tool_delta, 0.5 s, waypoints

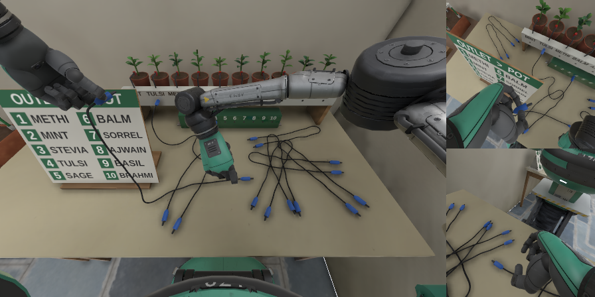R 31 383 243, 35 92 19, 18 13 -97, 14, tips 17 27 106, 17 68 108, 6 43 74, -10 40 66, -21 39 60. L -237 182 271, 65 75 -9, 64 -61 -47, 0, tips 19 -37 106, 19 -60 107, 7 -45 62, -10 -44 56, -23 -42 51. Base. Head 0 43. Camera 490, 0 77 64, 100 0 0

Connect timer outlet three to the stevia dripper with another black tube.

R491491573480515510501t500500501i500500500m500500500r500500500l500500500 L489498504499499499499t501491496i501509496m500500500r500500500l500500500 B500500500
